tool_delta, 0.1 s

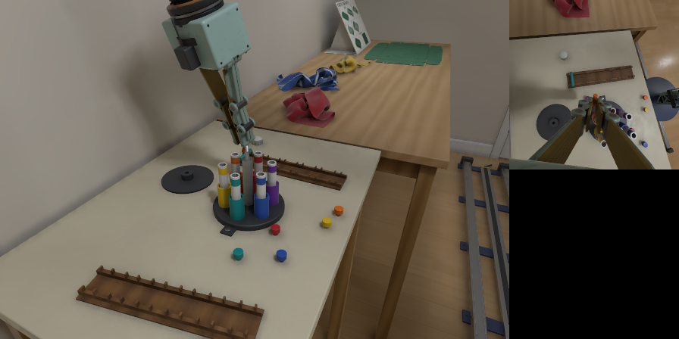R -32 281 629, 25 96 15, 70 -7 -71, 9. Camera 407, -1 50 86, 100 2 0

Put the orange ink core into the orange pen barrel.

R479509480500533508491
